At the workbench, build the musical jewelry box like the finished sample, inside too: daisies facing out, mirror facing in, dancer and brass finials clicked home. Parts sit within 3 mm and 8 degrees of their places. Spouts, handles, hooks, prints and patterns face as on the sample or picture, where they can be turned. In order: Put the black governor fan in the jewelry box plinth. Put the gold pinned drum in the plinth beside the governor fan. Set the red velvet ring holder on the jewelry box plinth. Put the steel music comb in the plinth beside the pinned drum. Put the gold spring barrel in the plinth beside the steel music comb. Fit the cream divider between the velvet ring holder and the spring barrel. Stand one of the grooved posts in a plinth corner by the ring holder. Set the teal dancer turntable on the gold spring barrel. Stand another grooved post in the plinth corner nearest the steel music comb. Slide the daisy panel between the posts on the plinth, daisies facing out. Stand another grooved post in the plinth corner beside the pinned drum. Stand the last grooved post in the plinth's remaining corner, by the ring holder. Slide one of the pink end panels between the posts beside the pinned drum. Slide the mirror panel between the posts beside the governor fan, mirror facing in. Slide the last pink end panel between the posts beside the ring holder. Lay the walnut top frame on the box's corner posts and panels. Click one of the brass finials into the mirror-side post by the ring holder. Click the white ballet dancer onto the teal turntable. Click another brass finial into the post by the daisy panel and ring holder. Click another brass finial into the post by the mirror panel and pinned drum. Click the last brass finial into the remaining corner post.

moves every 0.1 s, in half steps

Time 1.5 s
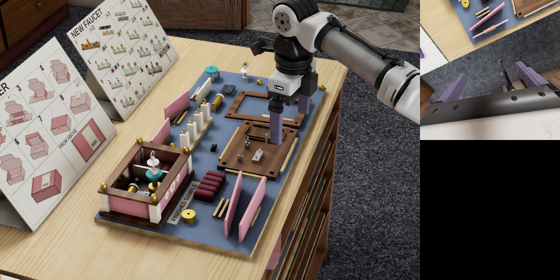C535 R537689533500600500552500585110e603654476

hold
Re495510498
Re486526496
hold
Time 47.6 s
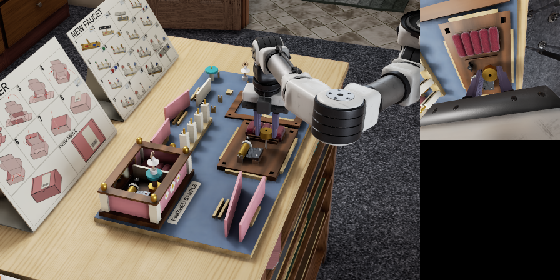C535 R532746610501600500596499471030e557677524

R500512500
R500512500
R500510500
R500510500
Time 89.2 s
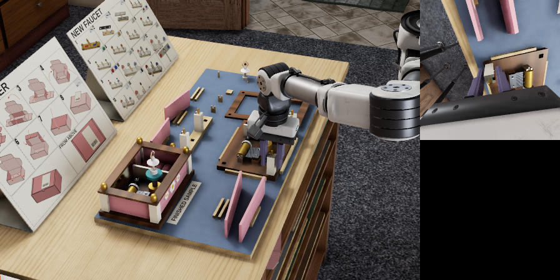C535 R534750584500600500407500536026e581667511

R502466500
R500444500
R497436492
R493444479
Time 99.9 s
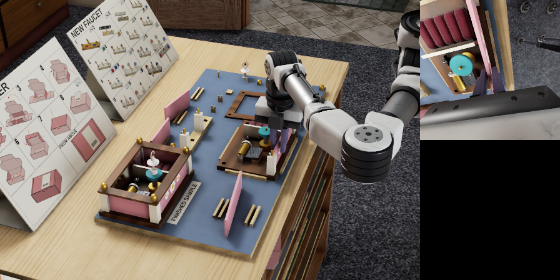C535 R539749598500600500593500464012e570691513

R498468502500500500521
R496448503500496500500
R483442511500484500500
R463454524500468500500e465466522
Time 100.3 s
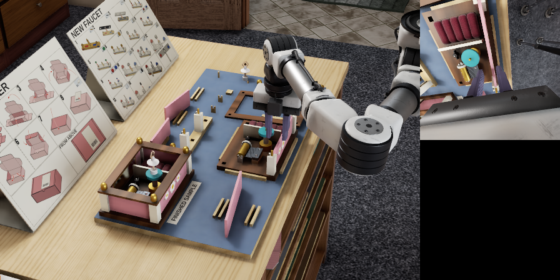C535 R537739599500600500596500471033e569687514

R444472539500450500500
R429486548500436500500
R421492553500428500500
R420494555500426500500e437480559
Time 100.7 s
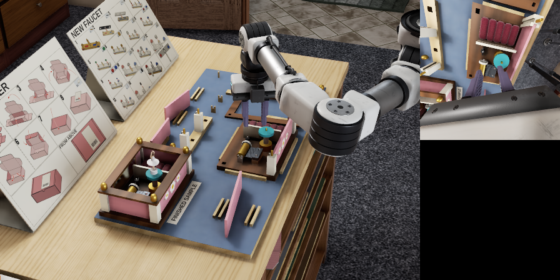C535 R523736609500600500599500515033e557683523

R418494558500426500500
R418494556500424500500
R418494556500424502500
R420496555500424502500e451486571
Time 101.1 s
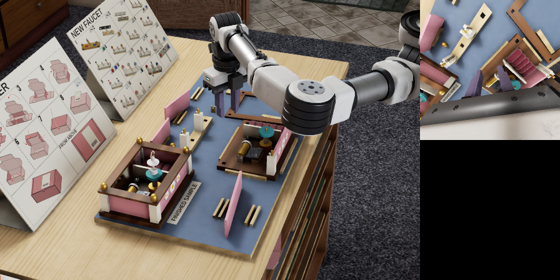C535 R508735619501600499582500557033e545680536

R422496555500428502500e456486568
R423494553500430500500e459488571
R434500543500440500500
R450510532500456502500
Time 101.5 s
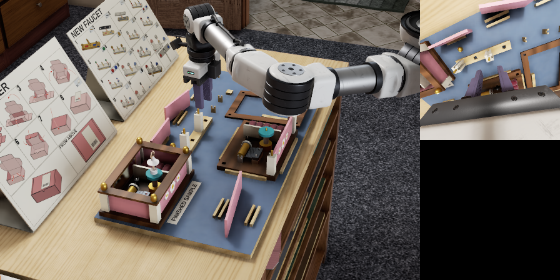C535 R492735630501600499544500590033e537678550

R471516519500472502500
R487518508
R496514503
hold
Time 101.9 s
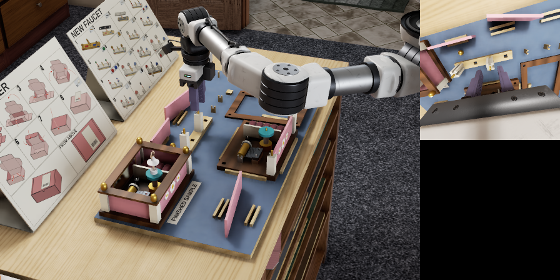C535 R490738632501600499536500593033e535680554

hold
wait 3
R500504502
R500512502500498500500
R500526502
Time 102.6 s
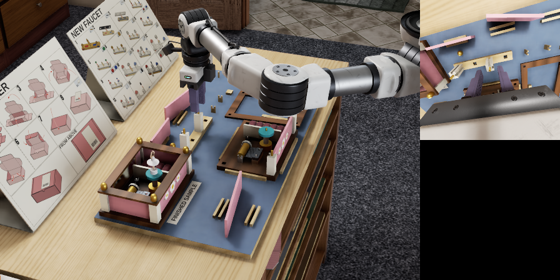C535 R490739632500600500535500594033e535680554

R500536500
R502542500e500514498
R502542500
R500536500
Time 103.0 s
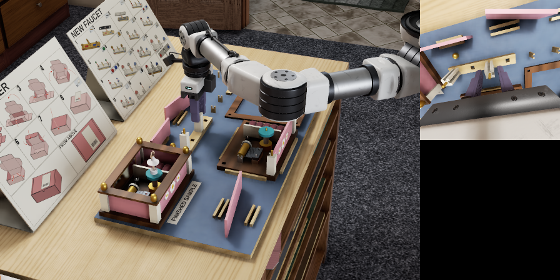C535 R490747632500600500535500594033e534683554

R500530500
R500520500
R500512500
hold
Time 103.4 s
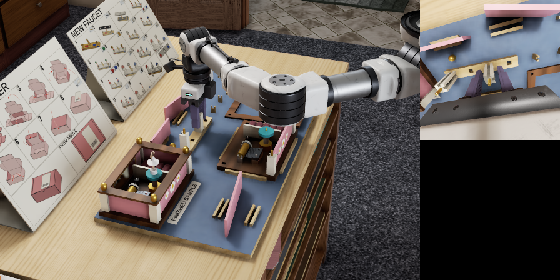C535 R490751632500600500535500594033e534686554

hold
R500500500500500500477
hold
hold
hold
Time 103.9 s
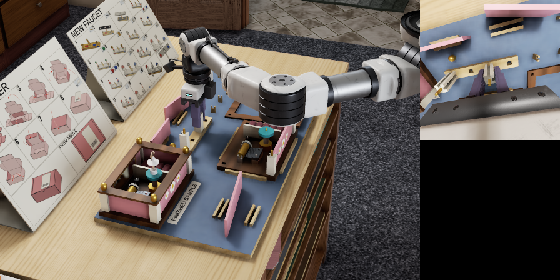C535 R490751632500600500535500594018e534686554

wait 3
R500500500500500500492
hold
hold
R500490500
R500476498500502500500
R503456491500510500500
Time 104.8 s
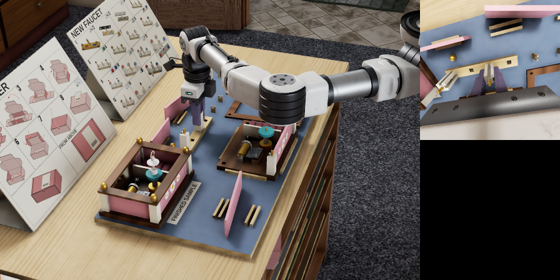C535 R490750632500600500535500594018e534686554

R507446481500522500500
R516458463500546500500e520478462
R522478446500566500500e528486449
R526492437500576500500e533496442
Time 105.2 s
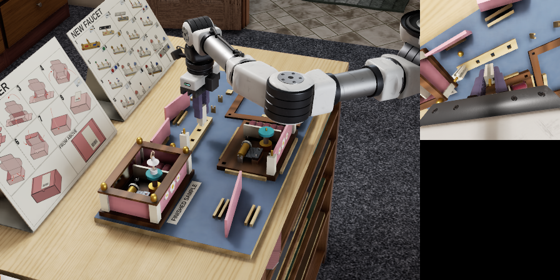C535 R492741625500600500560500580018e538682547

R528496435500578500500e537504439
R528498435500580498500e538504443
R528500435500580498500e540504445
R528500435500580500500e542506447
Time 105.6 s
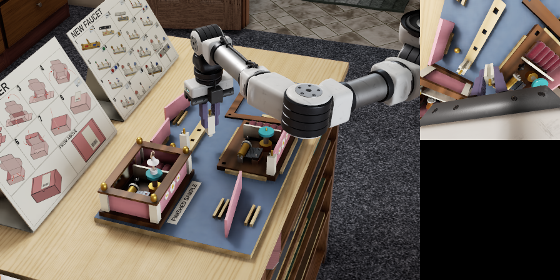C535 R498741612500600500593500537018e546682535

R528498435500580500500e546504446
R528498435500580500500e547504450
R525502439500576500500
R521516452500560500500
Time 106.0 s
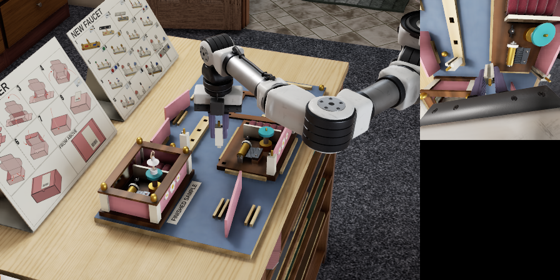C535 R503740600500600500599500484018e555684525

R515530465500542500500
R507532483500524500500
R501524494
hold
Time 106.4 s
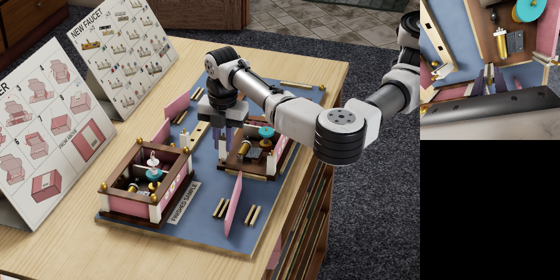C535 R505746595500600501593500464018e559687522

R500504500
hold
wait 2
R500502500
R500508500498500498500
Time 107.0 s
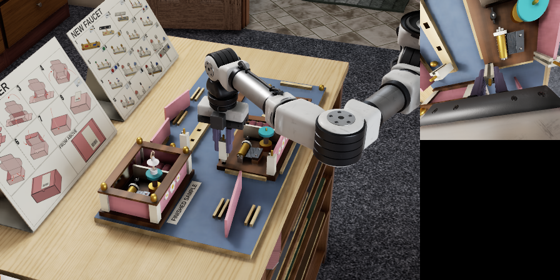C535 R505747595500600500593500464018e559688522

R500512500
R500512500
R500512498
R502512498
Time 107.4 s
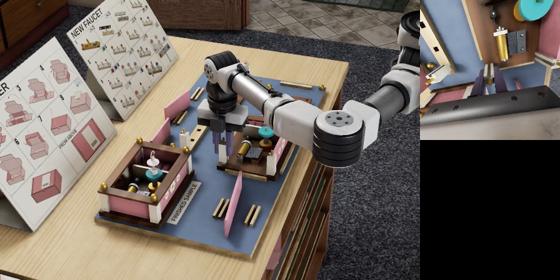C535 R505749595501600500593499464018e558689522

R500514500
R500514500
R500516500e500500498
R500518500
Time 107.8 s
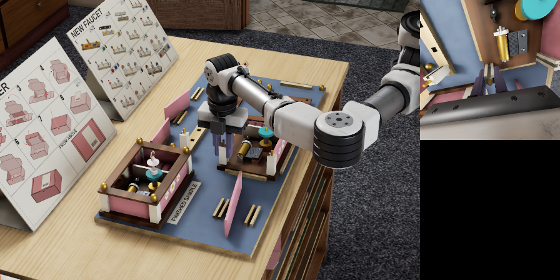C535 R505750595501600500593499464018e558689522

R500520500
R500520500
R500522500
R500526500
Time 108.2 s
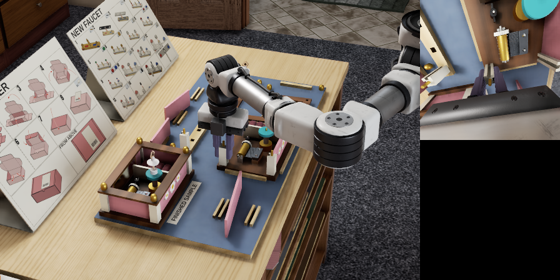C535 R505751595500600500593499464018e558689522

R498502500500500500500
hold
hold
R500502500
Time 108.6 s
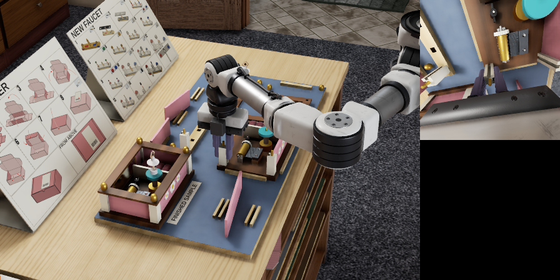C535 R505751595501600499593499464018e558689522

hold
hold
R500502500500500500510
R500502500500500500508
hold
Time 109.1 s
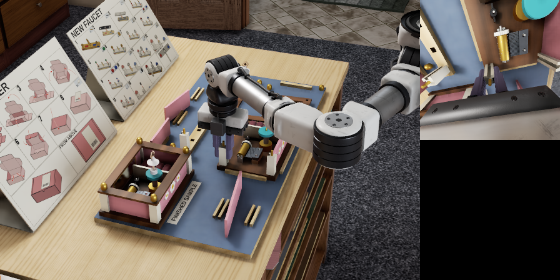C535 R505751595500600499593499464020e558689522

hold
hold
R500494500
R500484500
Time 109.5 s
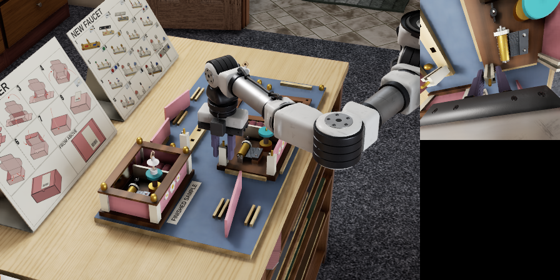C535 R505751595500600499593499464026e558689522

R500464500
R500442500500500500507
R494434503e497464505
R482440511e486464514
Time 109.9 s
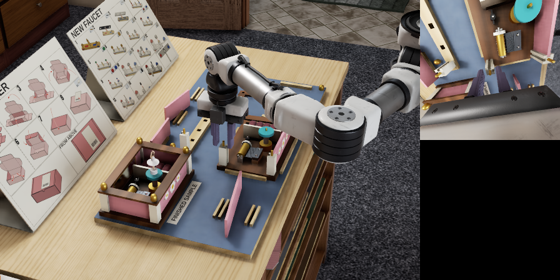C535 R505741595500600500593500464026e558685522

R459458525e467478532
R435476539e449486551
R419490549e439494564
R413494552e440496570
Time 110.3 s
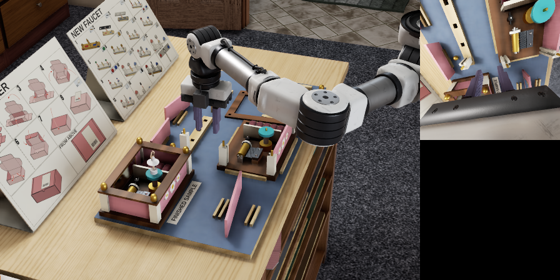C535 R496735601501600500593499464033e549681531

R424498547e450498565
R443508534
R465516520
R483518509
